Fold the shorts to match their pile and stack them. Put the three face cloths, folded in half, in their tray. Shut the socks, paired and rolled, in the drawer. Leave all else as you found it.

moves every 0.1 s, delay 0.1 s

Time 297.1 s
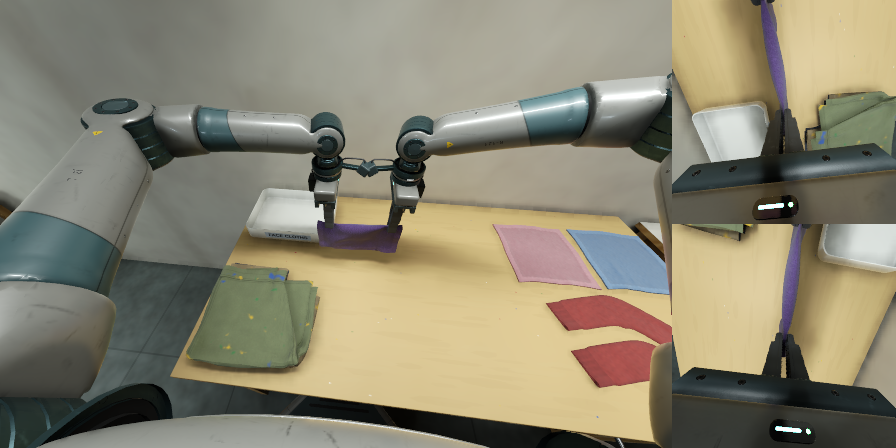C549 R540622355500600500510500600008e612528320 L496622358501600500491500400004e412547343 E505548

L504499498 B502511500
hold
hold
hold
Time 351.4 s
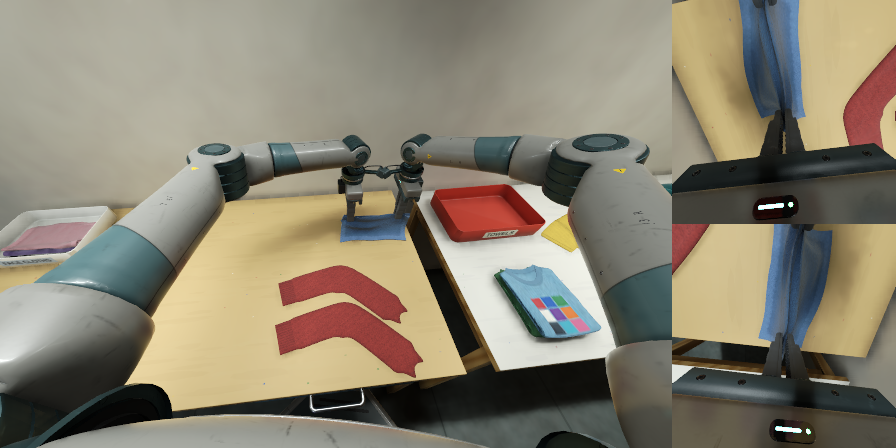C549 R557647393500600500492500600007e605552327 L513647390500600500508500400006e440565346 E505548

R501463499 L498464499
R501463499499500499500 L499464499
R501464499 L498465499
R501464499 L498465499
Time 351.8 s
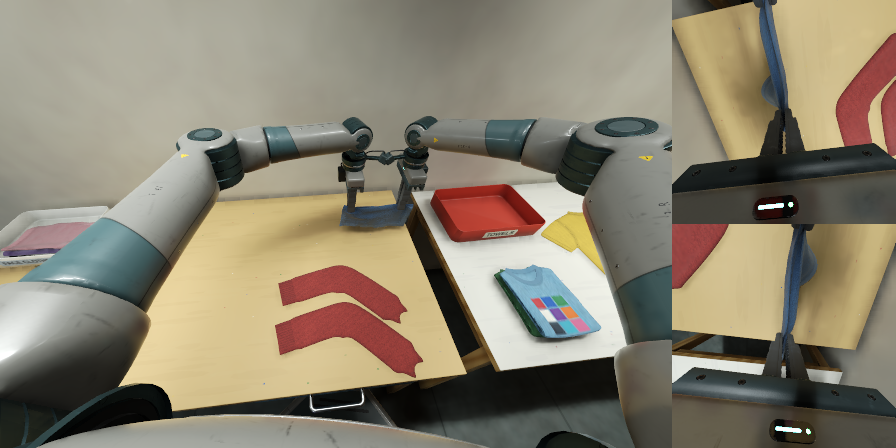C549 R557635393500600500492500600007e605545326 L513635390500600500508500400006e439559347 E505548

R501464499 L498464499
R501464499e497480499 L499465499
R501463499 L499464499
R502465499 L499467499
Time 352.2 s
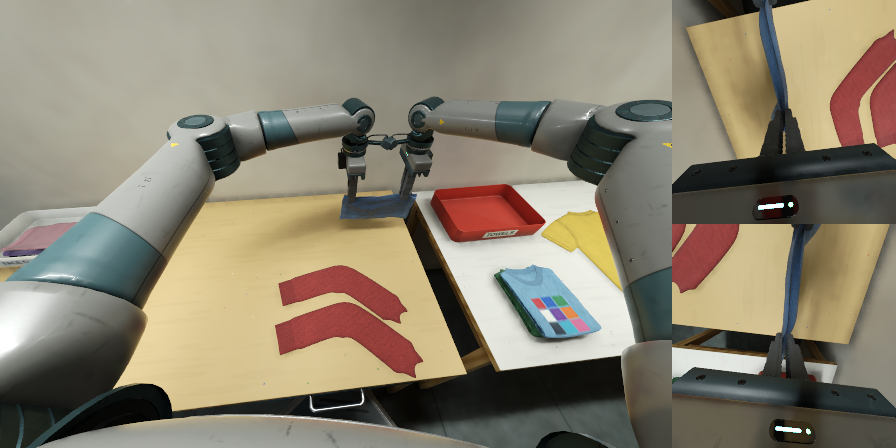C549 R557624393500600499492501600007e606539325 L513624390500600500508500400006e439553347 E505548

R501475499 L499475499e505485500
R501486499
hold
hold
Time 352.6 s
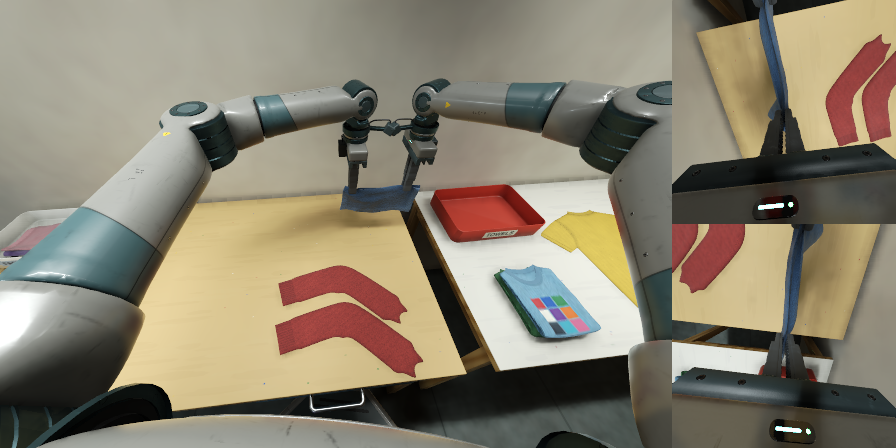C548 R557617393500600499492501600007e606536325 L513616390500600500508500400006e439549347 E505548

L498500499
hold
hold
hold
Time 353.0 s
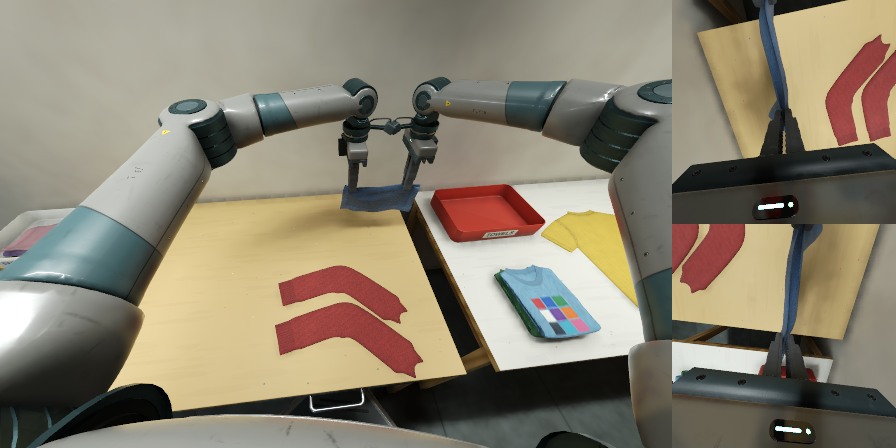C549 R557616393500600499492501600007e606535325 L513616390500600500508500400006e439549347 E505548

hold
hold
hold
hold
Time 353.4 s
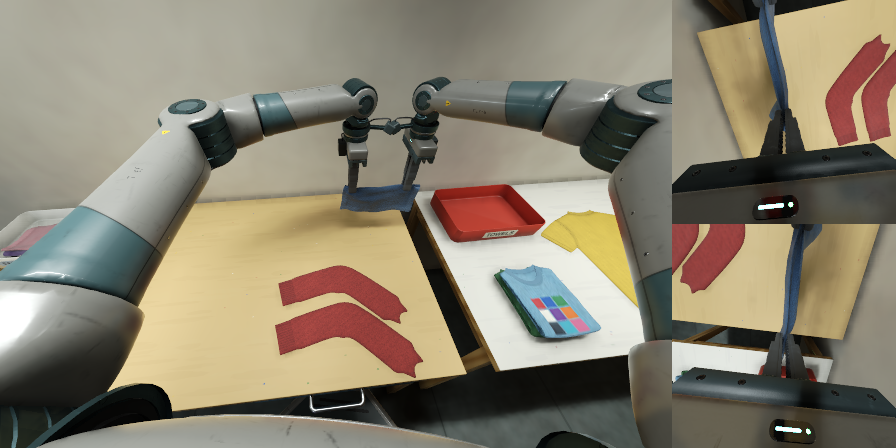C549 R557616393500600499492501600007e606535325 L513616390500600500508500400006e439549347 E505548

hold
hold
hold
hold
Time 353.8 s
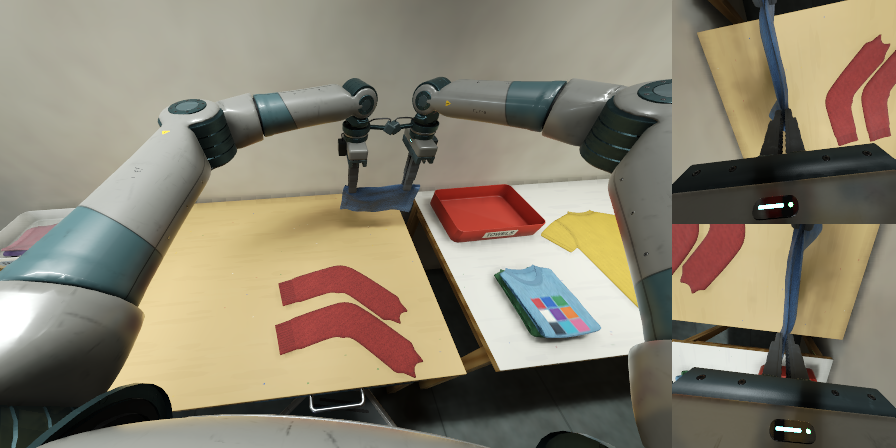C549 R557616393500600499492501600007e606535325 L513616390500600500508500400006e439549347 E505548

hold
hold
hold
hold
hold
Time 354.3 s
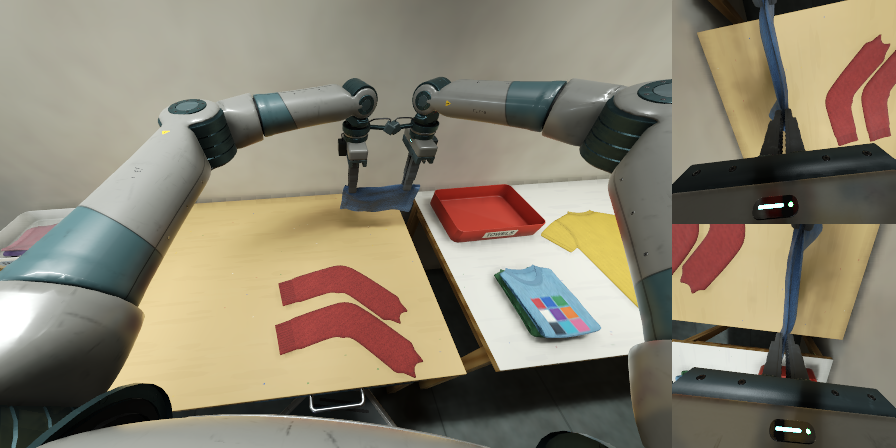C549 R557616393500600499492501600007e606535325 L513616390500600500508500400006e439549347 E505548

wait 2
B500502500
B500506501
B499512502
B499518503
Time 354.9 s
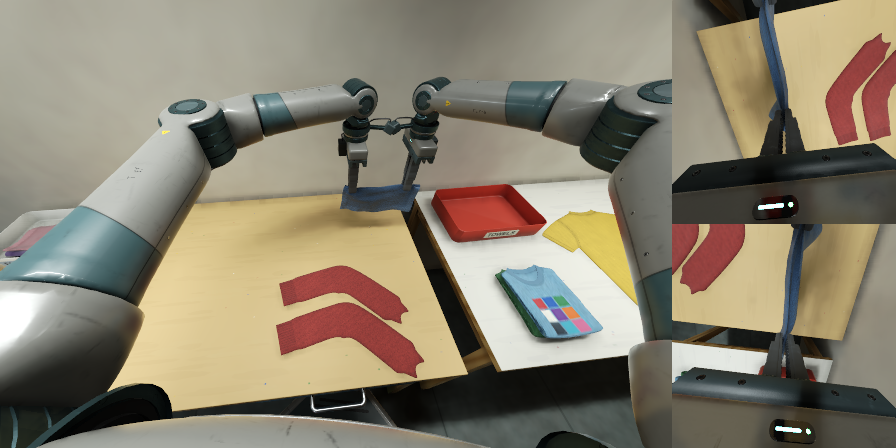C549 R556617393499600499492501600007e605535325 L512616390500600500508500400006e438549347 E505548

B498525504
B498531505
B498536505
B498540506
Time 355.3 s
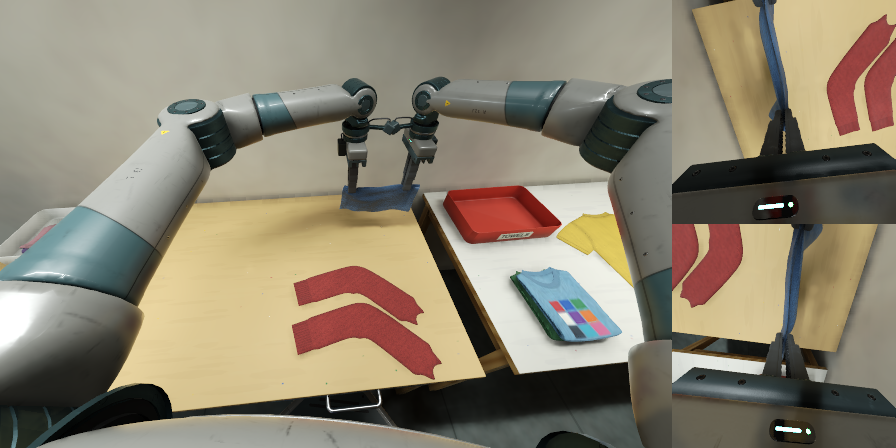C549 R556616393500600499492501600007e605535325 L512616390500600500508500400006e438549347 E505548

B497545507
B496551508
B496555508
B496559509
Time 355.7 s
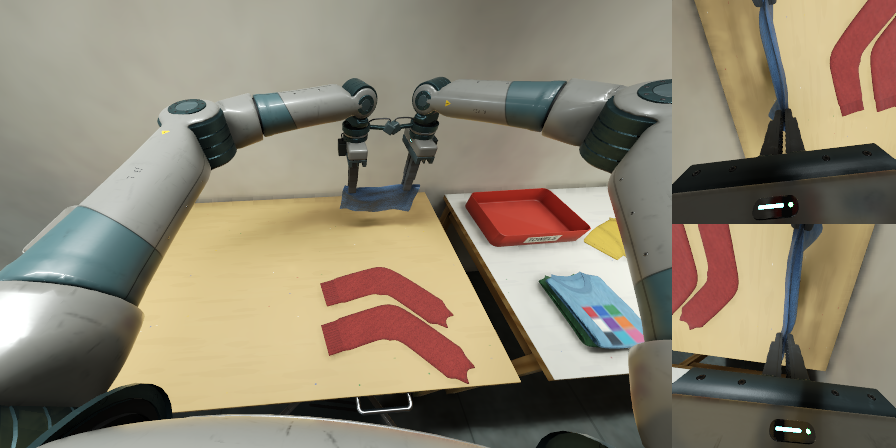C549 R556617393500600499492501600007e605535325 L512616390500600500508500400006e438549347 E505548

B496562510
B496566511
B495568511
B495570511
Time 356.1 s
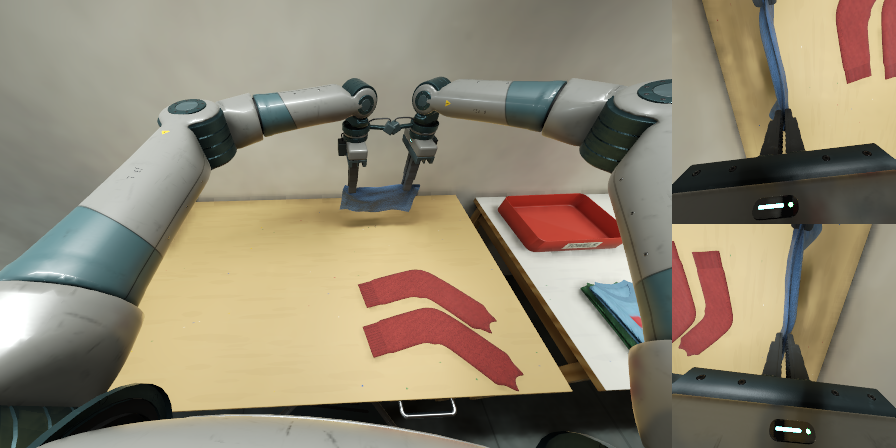C549 R556617393500600499492501600007e605535325 L512616390500600500508500400006e438549347 E505548

L498499498500500500500 B495572511
B495573512
B495574512
B495574512
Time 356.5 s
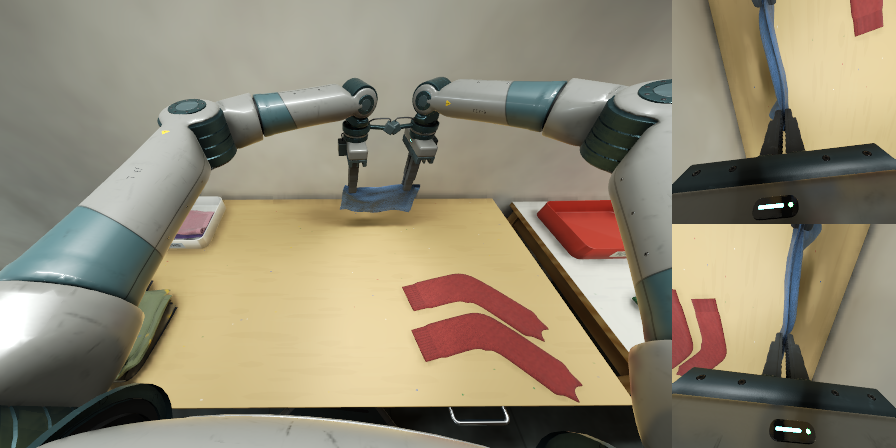C549 R557616393500600499492501600007e606535325 L513616390500600500508500400006e438549347 E505548

B495574511
B494572511
B495571511
R502499498 B495569511
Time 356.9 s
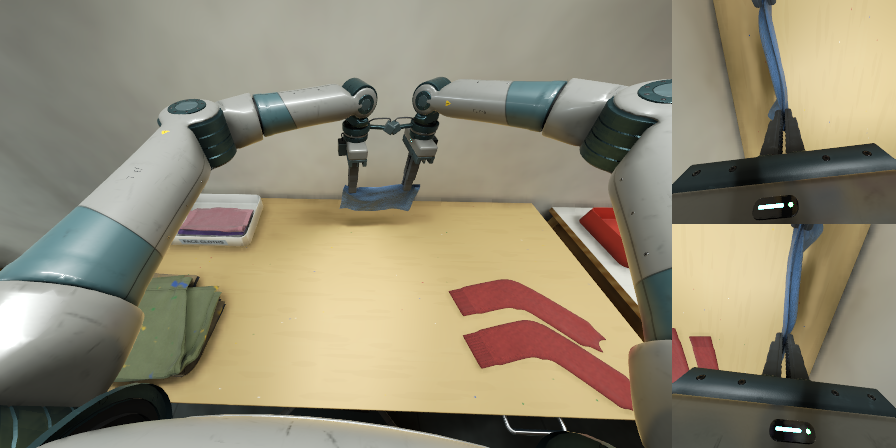C549 R557616393500600499492501600007e606535325 L513616390500600500508500400006e439549347 E505548

B496567511
B496564510
B496561509
B496558509
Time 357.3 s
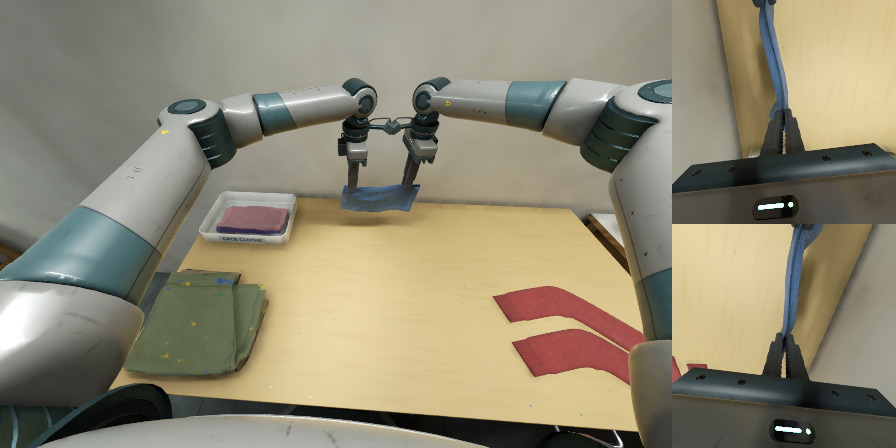C549 R557616393500600499492501600007e606535325 L513616390501600500508500400006e439549347 E505548

B496553509
B497549508
B497544507
B497539506
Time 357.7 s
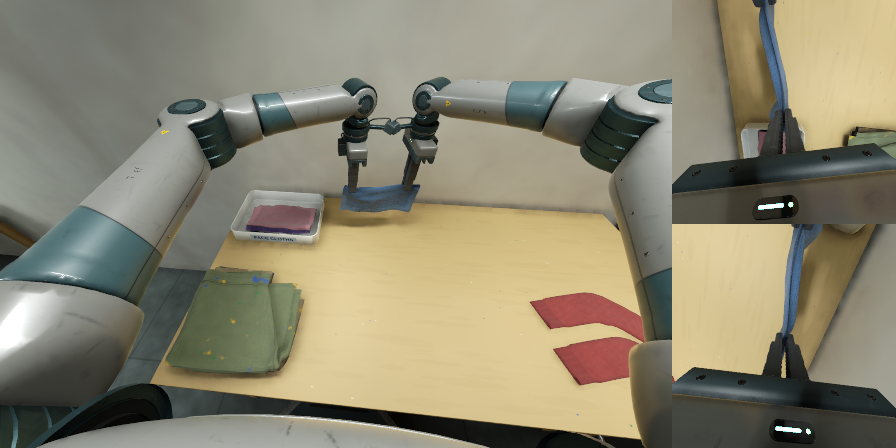C549 R557616393500600499492501600007e606535325 L513616390501600500508500400006e439549347 E505548

B498533505
B498528504
B499522503
B499516503
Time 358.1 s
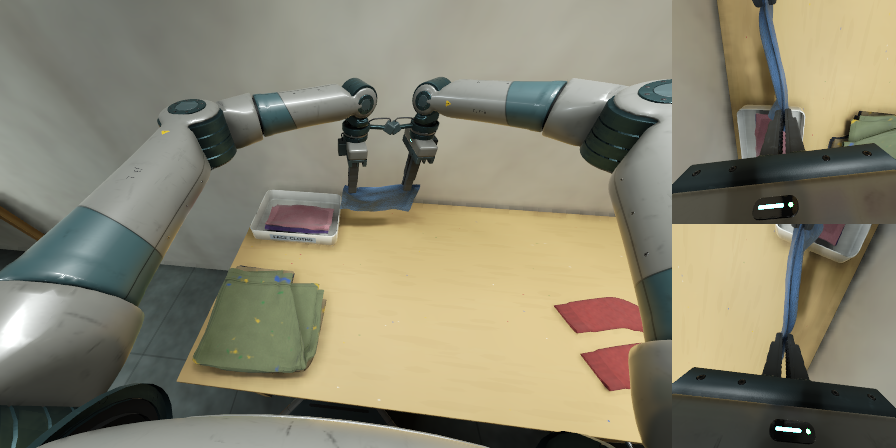C549 R557616393500600499492501600007e607535325 L513616390501600500508500400006e439549347 E505548

B499509502
B499504501
hold
hold
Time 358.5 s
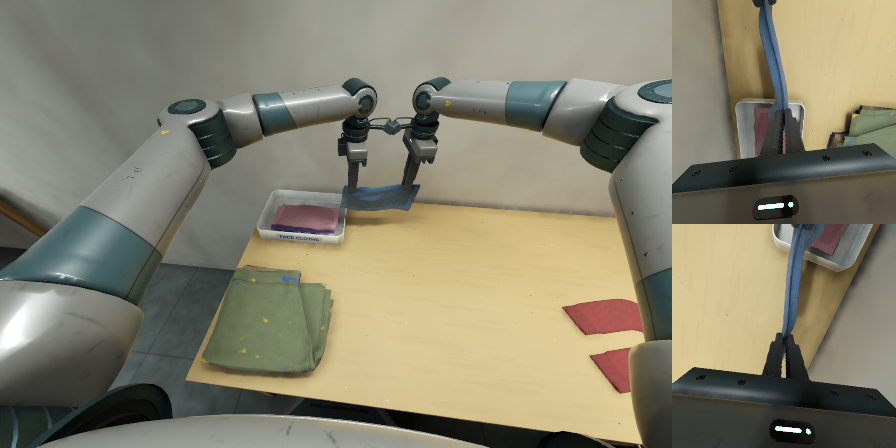C549 R557616393500600499492501600007e606535325 L513616390500600500508500400006e439549347 E505548

hold
hold
hold
R499499498500500500500 L499499498
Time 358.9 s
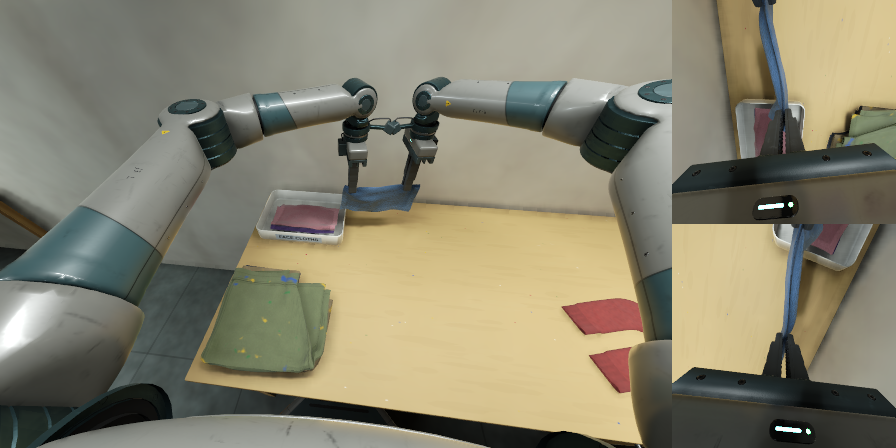C549 R557616393500600499492501600007e606535325 L513616390500600500508500400006e439549347 E505548

L499499498500500500500
R499499499 L498499499
R488499503502501500500 L487499505502501500500
R472499509505502499500 L472500512504502500500
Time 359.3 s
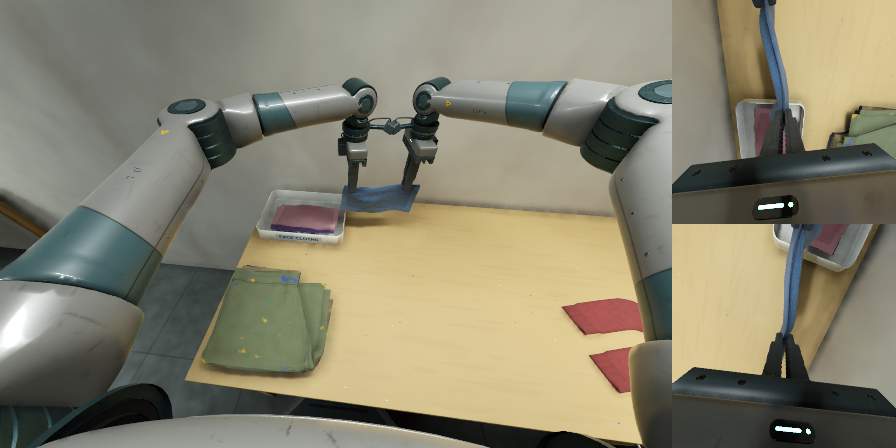C549 R556616394499600500493500600007e605536325 L512616390500600500507500400006e438549347 E505548

R459499513507503499500 L458500518507503500500
R451498515508503499500 L451500521508504500500
R450498515508504499500 L449499521508504500500
R451498515508504500500 L451499521507504500500e463498494
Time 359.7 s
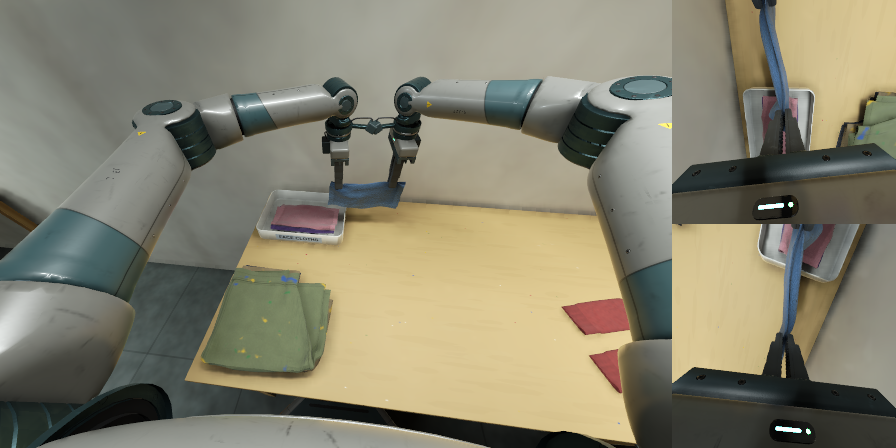C549 R542616398500600507496493600007e596535329 L498616397501600508503508400006e425549346 E505548

R452499515508504500500e461501512 L452499522508504500500
R452499515508504500500e459500511 L452498522508504500500
R452498515508504500500 L452498522508504500500
R451498515509504500500 L451498521508504500500
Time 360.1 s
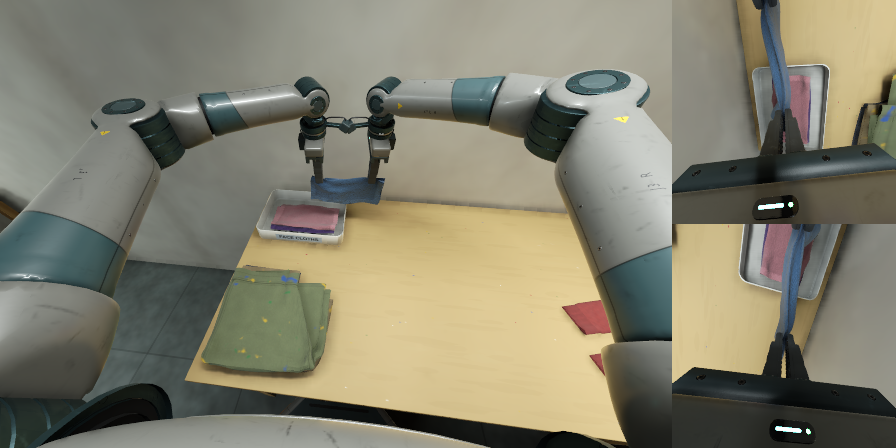C549 R526616404501599516501484599007e583535332 L482616404502599517499517401006e412547343 E505548

R452499515509504500500 L452499521508504500500
R452499515509504500500 L452498521508504500500
R453499515508504500500 L453499521508504500500
R453498515508504500500 L453498521508504501500
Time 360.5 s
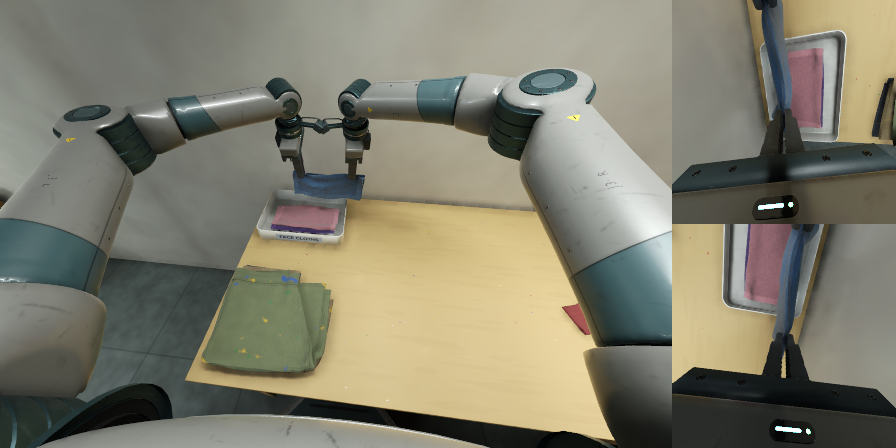C549 R510616409502597524506476597007e570535335 L466616412503597525494525403006e400549339 E505548

R453498515509504500500 L453499521508504501500
R454498515509504500500 L454498521508503501500
R465498511 L465498516506503500500
R480498505504501500500
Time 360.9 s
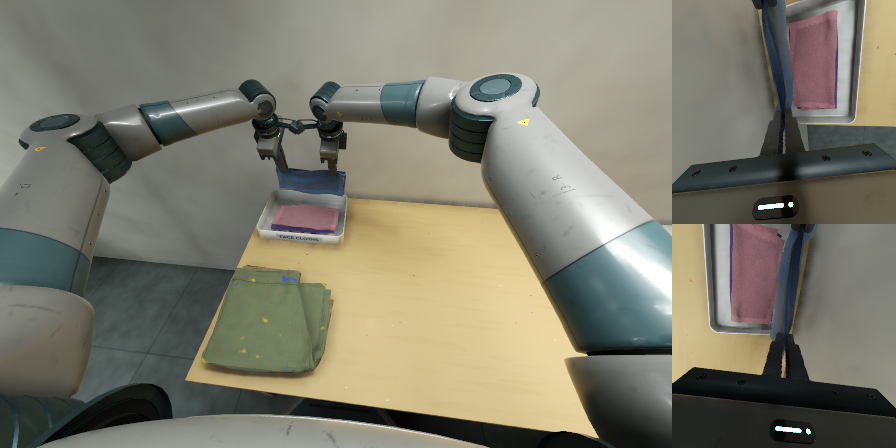C549 R495616414504595532510468594007e555537335 L451616419504595532490533406006e391551334 E505548

R494498501
hold
hold
hold
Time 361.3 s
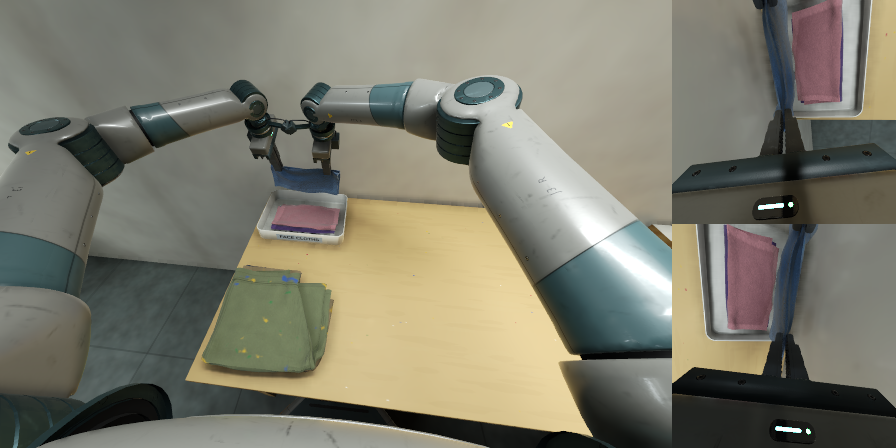C549 R493616415504594534510466594007e553538335 L450616420504594534490534406006e390551334 E505548

hold
hold
R502498498 L500498498
L501498498
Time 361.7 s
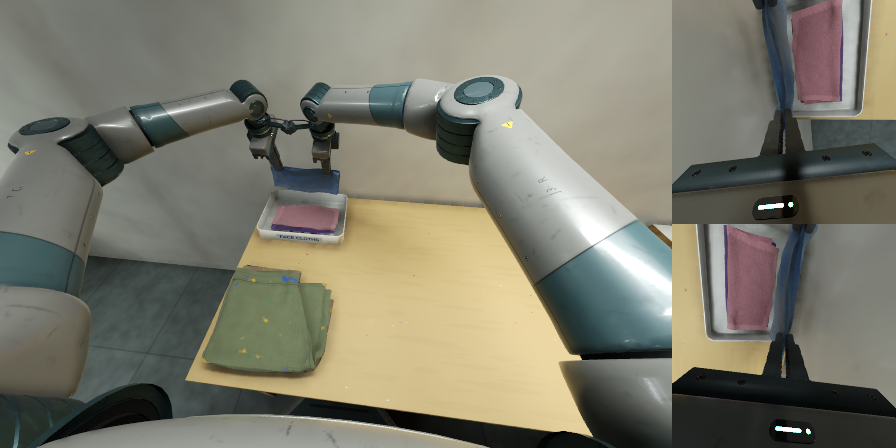C549 R493616415504594534510466594007e553538335 L450616420504594533490534406006e390551333 E505548

hold
hold
hold
hold
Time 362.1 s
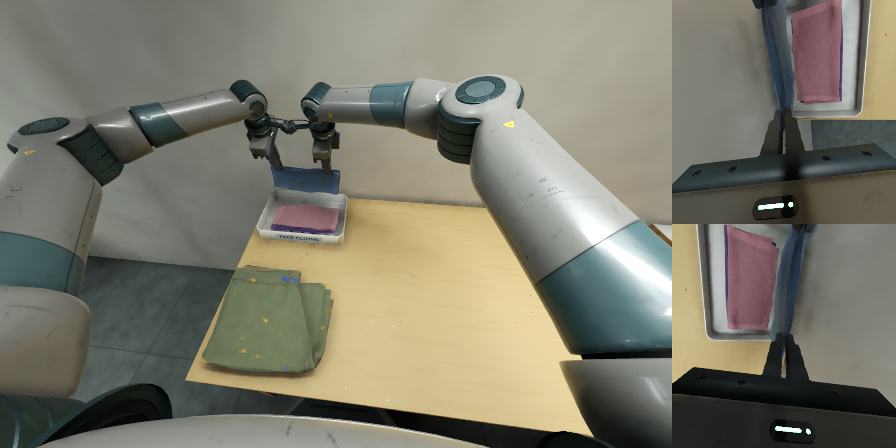C549 R493616415503594534510466594007e553537335 L449616420504594533490534406006e390551333 E505548

hold
hold
hold
hold
hold
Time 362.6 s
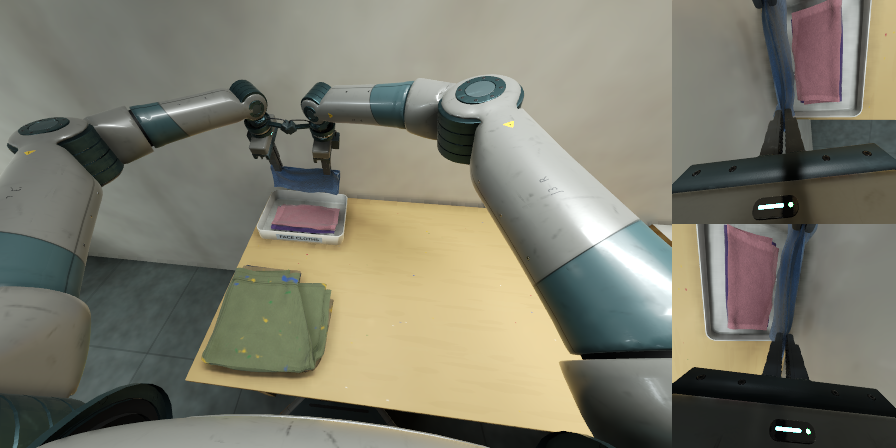C549 R493616415503594534510466594007e553537335 L449616420504594533490534406006e390551333 E505548

R501507499501501500500 L500507499
R501515499 L500515499
R500522500 L500522500501499501500e504511502
R500524500 L500523501e503510501
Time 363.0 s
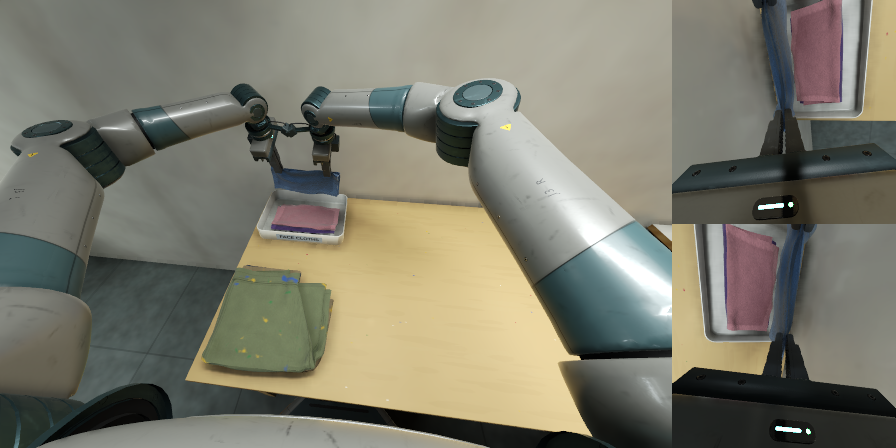C549 R493620415504594534510466593007e553540336 L449620420504594533490534406006e390553334 E505548

R501524501 L500523501
R501524500 L500523500
R501523500 L500523500
R500522499 L499523500501500500500
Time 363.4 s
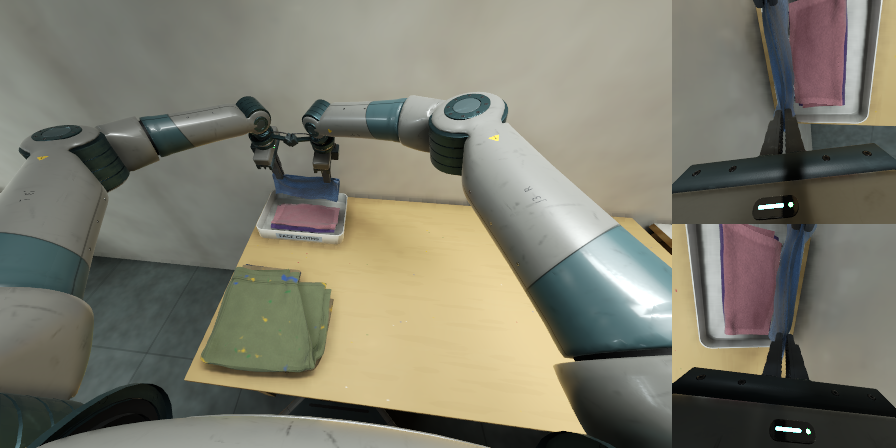C549 R493627416504594534510466593007e552544336 L449627420503594534490534407006e390555334 E505548

R500520496502500500500e495511501 L499521496502500500500
R500518492503500499500 L499518493503500500500
R500515489504500499500 L500515489504500500500
R500515487504500499500 L500515488504500500500
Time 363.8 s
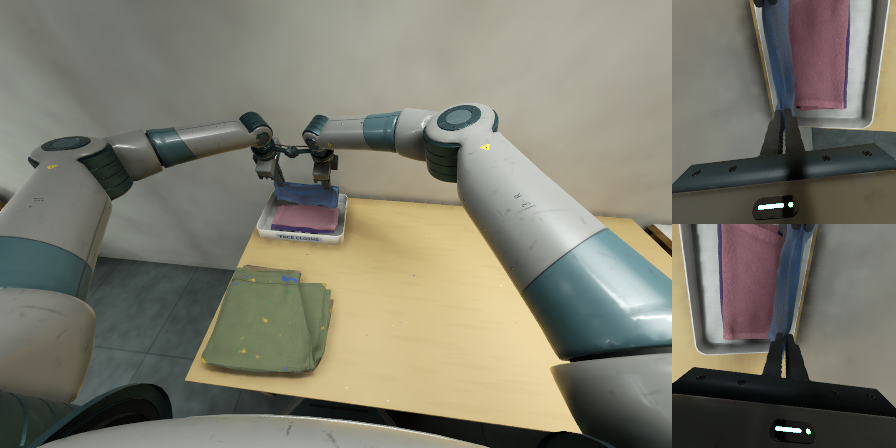C549 R492635414504593536510464593007e552547336 L449635419503593536490536407006e389559333 E505548

R500515488505500500500 L499514488505500499500
R500515487505500500500 L499515488505500499500
R500516485505500500500 L499516485505500499500
R500516482505500499500 L499516483505500500500
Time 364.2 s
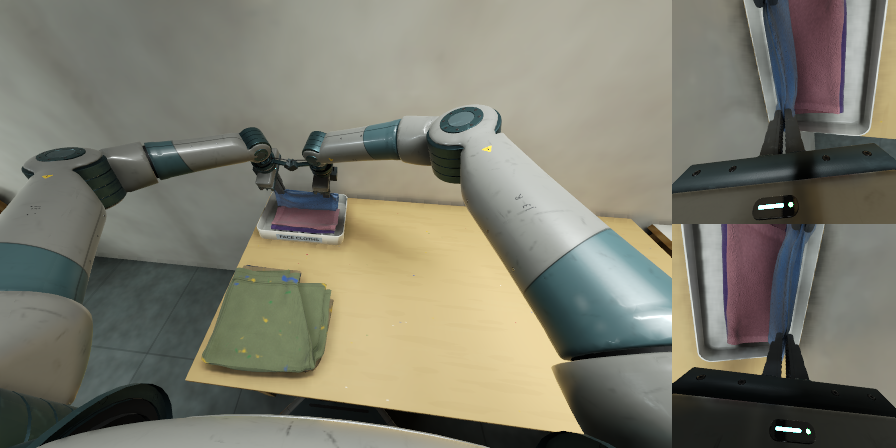C549 R492640410505591541510459591007e554548336 L448640415504591541491541409006e385563330 E505548

R499516481506501499500 L499516480506500500500
R499517480506500499500 L499517480506500500500
R499517480506500500500 L499516480506500499500
R499517480506500500500 L499517480506500499500
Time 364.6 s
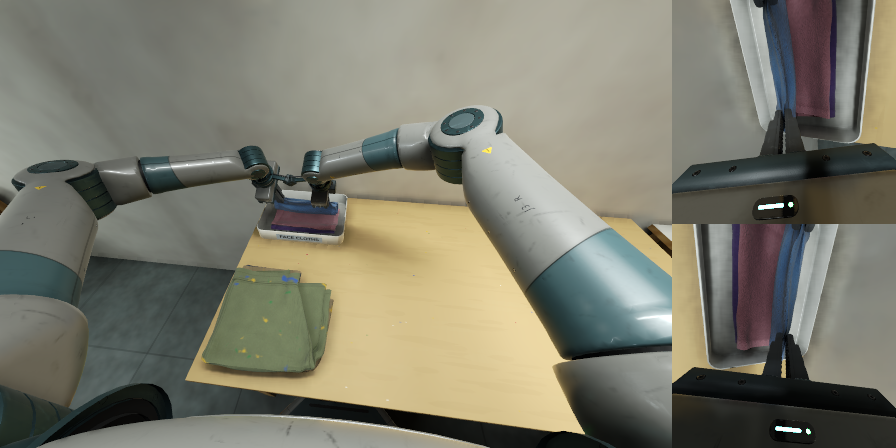C548 R491646405506588547509453588007e555549336 L448646409504588547491547412006e380567326 E505548

R499516480506500500500 L498515480506500499500
R499514480506500499500 L499514480506500499500
R499513479506500499500 L499512480507500500500
R499512480506500499500 L499513480506500500500
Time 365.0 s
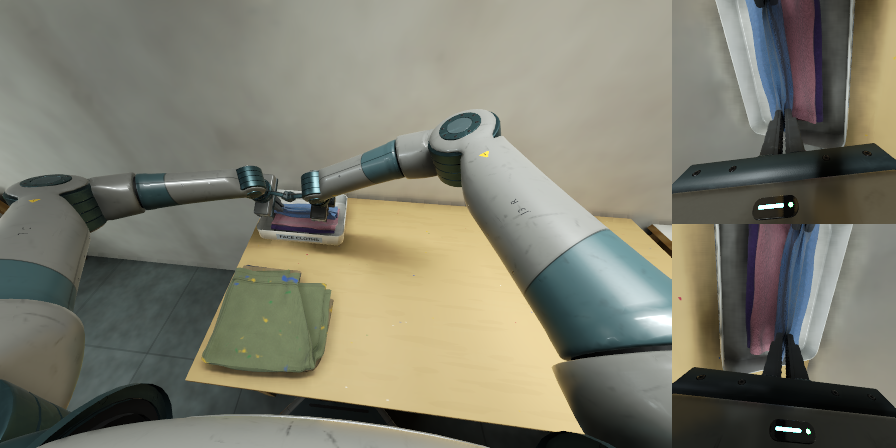C549 R491652398506585553509447584007e555550336 L447652403505585553492553416006e375572322 E505548

R499513480506501499500 L499512480506500500500
R499512481506501499500 L498512481506500499500
R499508486 L499508486
hold
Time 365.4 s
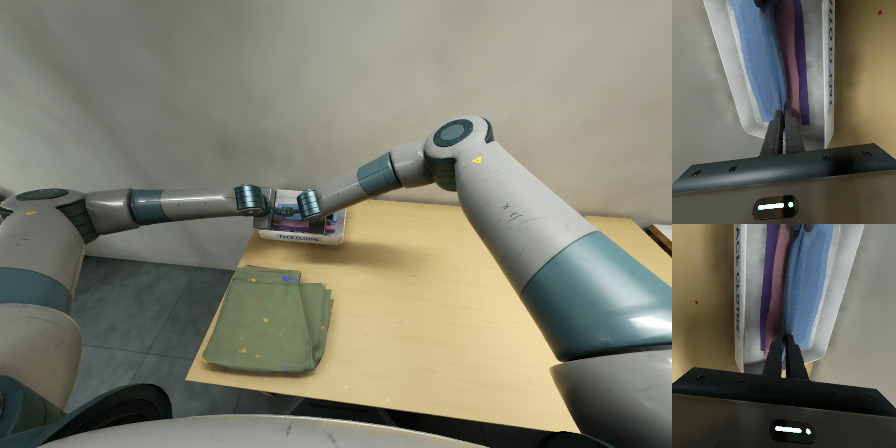C548 R490656393507581558509442581007e554553336 L446656397506581558492559419006e372576318 E505548

R501500497501500500500
hold
hold
hold
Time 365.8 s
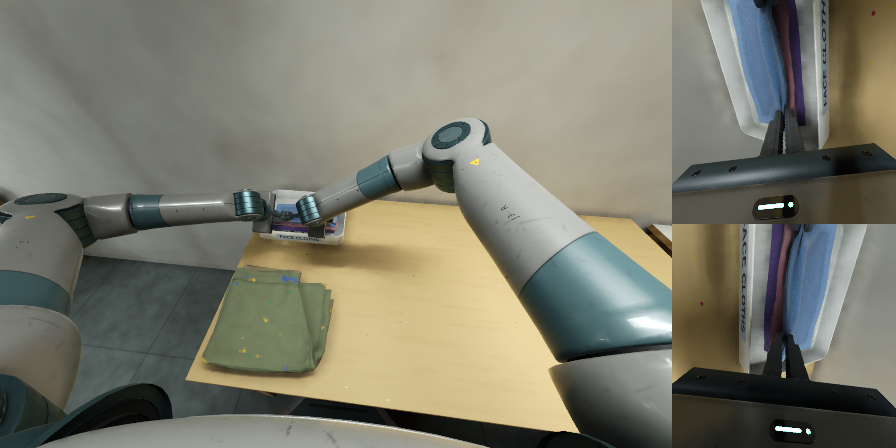C548 R490656392507581558509441580007e554553336 L446656397506581559492559420006e372576317 E505548

hold
hold
R502499499
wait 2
R502499499498499501512 L501498499499501501514
R502498498497499501500 L501498499497501501500
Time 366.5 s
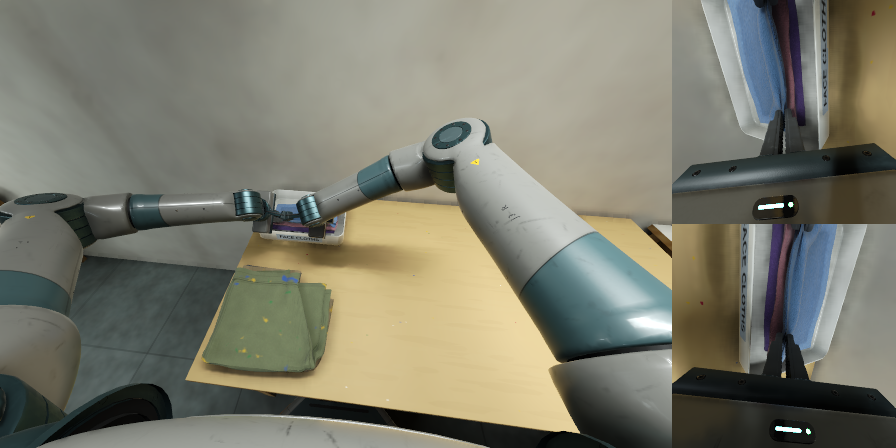C548 R490656392507581558509442581016e554553336 L446656397506581558492559419019e372576317 E505548

R501498499497499501500 L501498499
hold
hold
R501497498 L500497498
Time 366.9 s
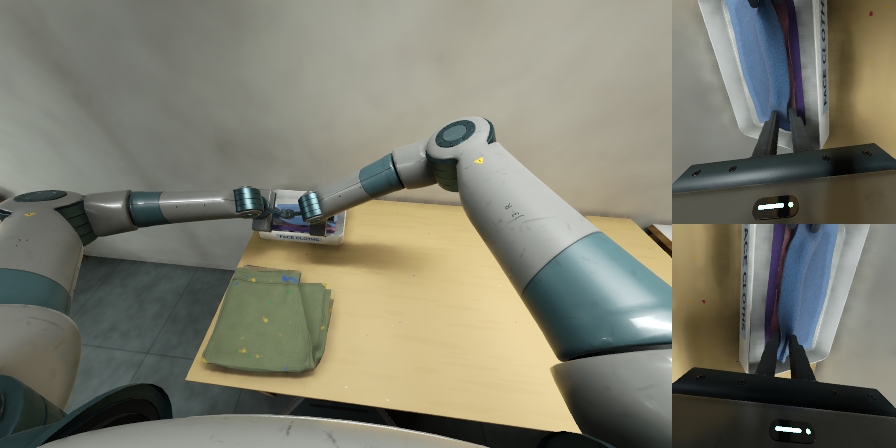C548 R490656392505583556509444582019e555553337 L446656397506582556491557418020e372575318 E505548

R501490493499500500500e499491500 L500490494499500500500e502500501
R501482488498500500500 L500482488498500501500e496487500
R500476484497500500500 L500476484497500501500
R499472483496500500530 L499472483496500501529
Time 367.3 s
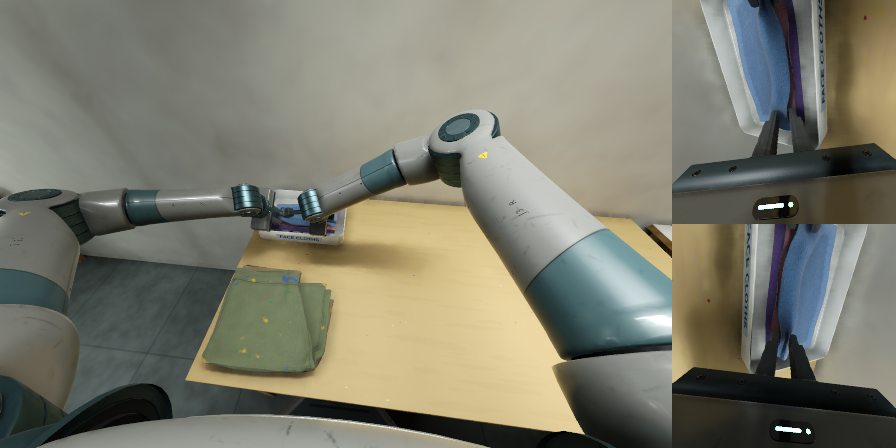C549 R490652389505584554508445583019e556548336 L446652394506583555491555417020e371572318 E505548

R499469483491500501500 L499469483491500501500
R499464485485501502500 L499465485485500502500
R500461486481501502500 L499461485481500502500
R500459485478500502500 L500459485478500502500
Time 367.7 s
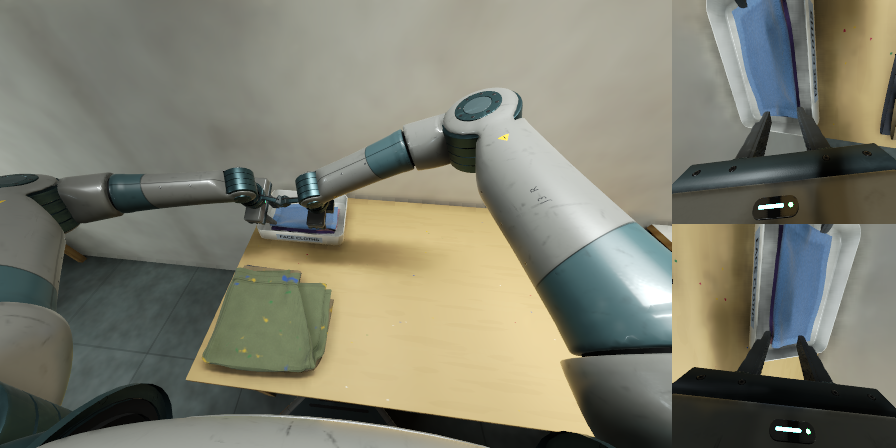C548 R490641385505590542510457590049e559540336 L445642389504590543490543410049e370564319 E505548

R499459484478500503500 L500458484478500502500
R498460484479499503500 L500460484478500502500
R499471489485500502500 L501470488484500502500
hold
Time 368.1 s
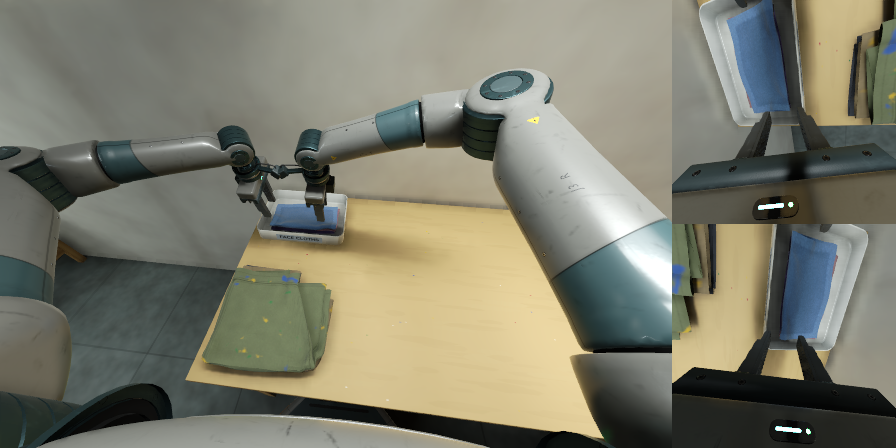C548 R489629380502598521510479597049e563535335 L445629385502598521489521403049e374555323 E505548

hold
R500498498
hold
hold
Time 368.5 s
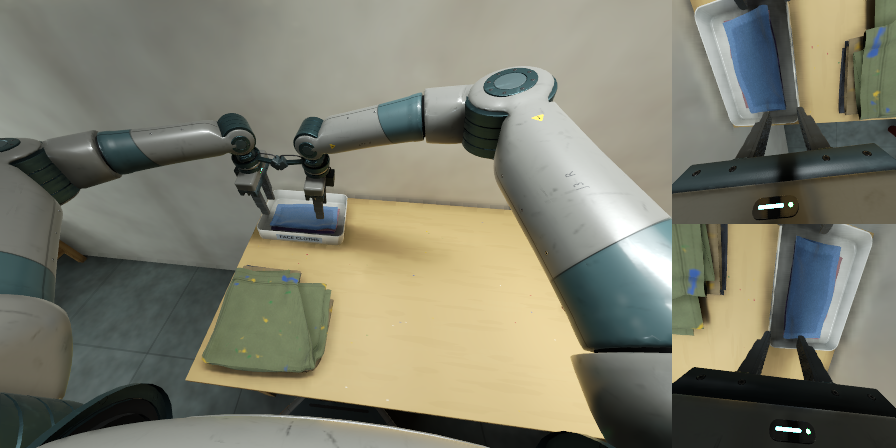C548 R489628379502598518511482598049e563535335 L445628384502598518489518402049e375554324 E505548

hold
hold
L502499499
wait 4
B499497500
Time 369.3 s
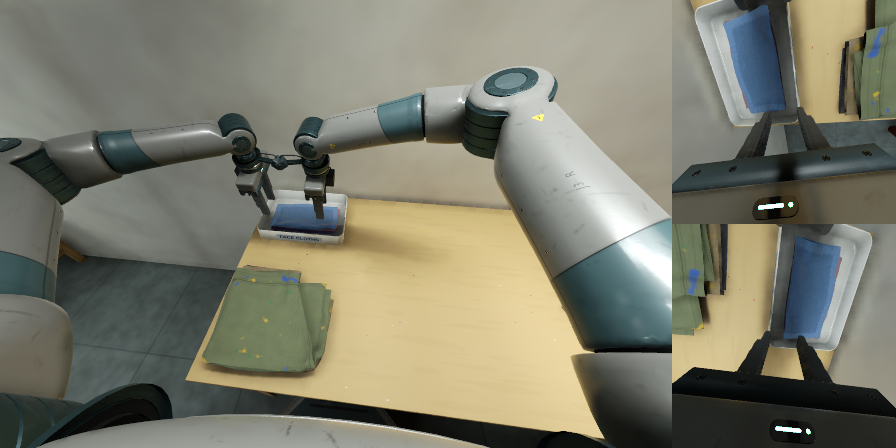C548 R489628379502598518511482598049e562535335 L445628384502598518489518402049e375554324 E505548

B498492500
B497487500
B496481500
B495475499
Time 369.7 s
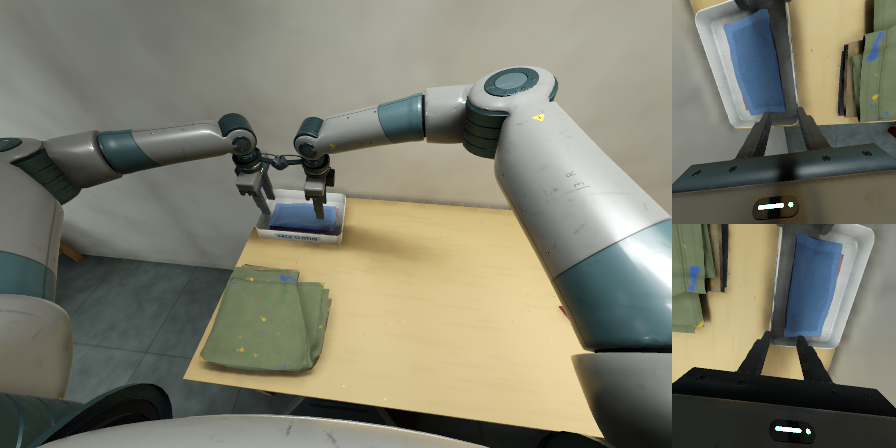C549 R490628379502598518511482598049e565535335 L446628384502598518489518402049e377554323 E505548

B494470499
B493466500
B492461500
B491456499
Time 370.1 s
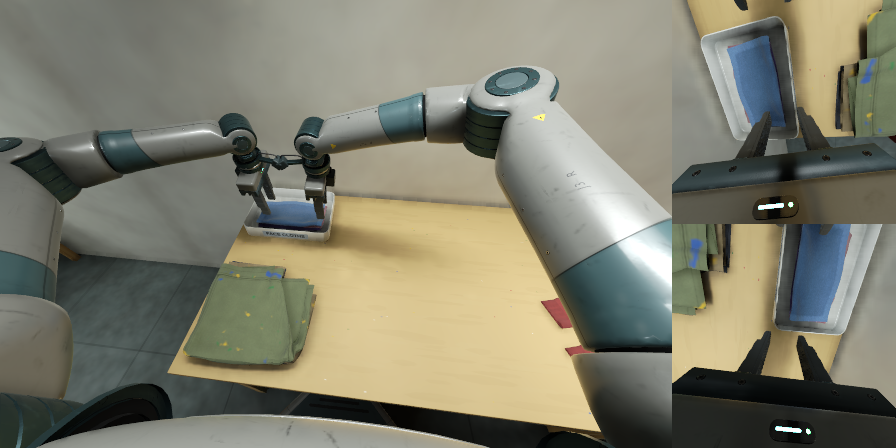C549 R489628379502598518511482598049e565535334 L446628384502598518489518402049e378554323 E505548

B490452499
B489448499
B488444499
B487441499
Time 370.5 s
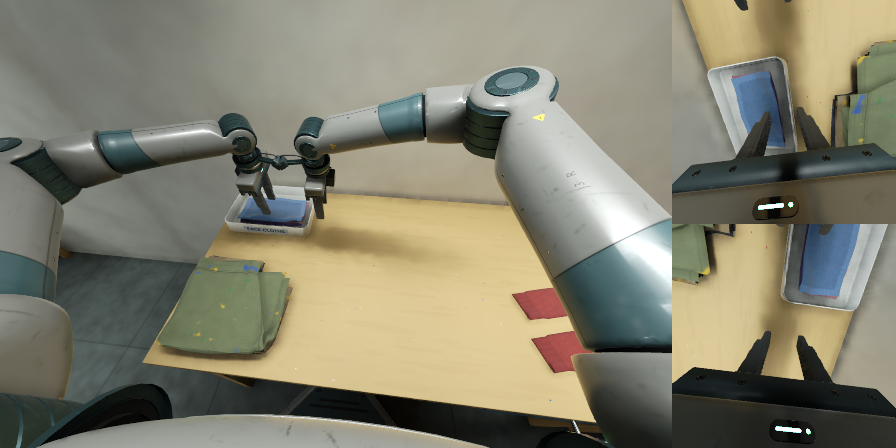C549 R489628379502598518511482598049e566535334 L446628384502598518489518402049e379554323 E505548

B487438499
B486435499
B486433499
B486431499
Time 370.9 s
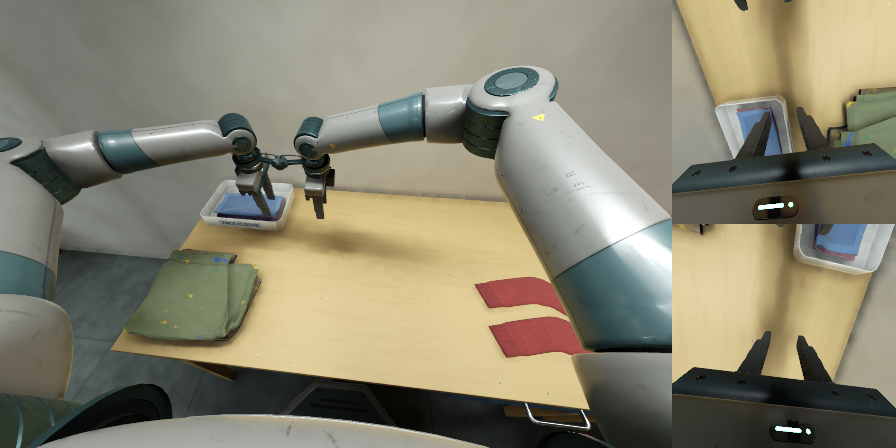C549 R489628379502598518511482598049e567535334 L446628384502598518489518402049e379554323 E505548

B485429499
B484428499
B484427499
B485427498
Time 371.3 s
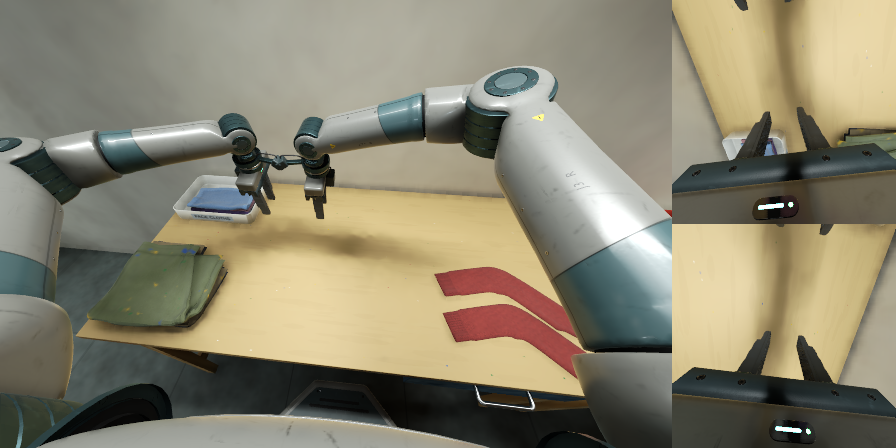C549 R489628379502598518511482598049e567535334 L445628384502598518489518402049e379554322 E505548

B485427499
B485428499
B485428499
B485430498
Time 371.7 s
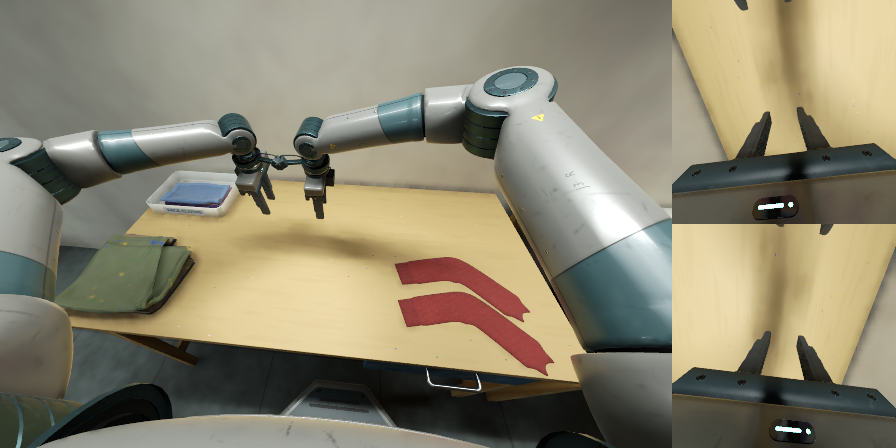C549 R489628379502598518511482598049e566535334 L445628384502598518489518402049e379554323 E505548

B485432499
B486434499
B487436499
B488439499
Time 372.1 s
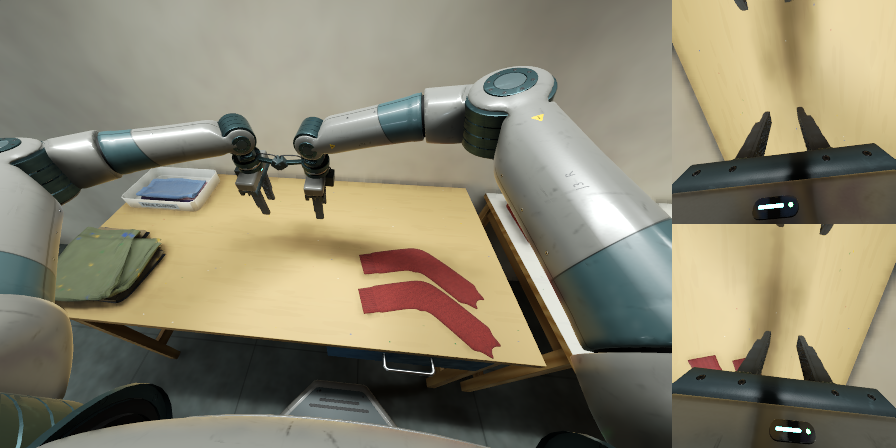C548 R489628380502598518511482598049e565535334 L445628384502598518489518402049e378554323 E505548

B488443499
B488447499
B489451499
B491454499
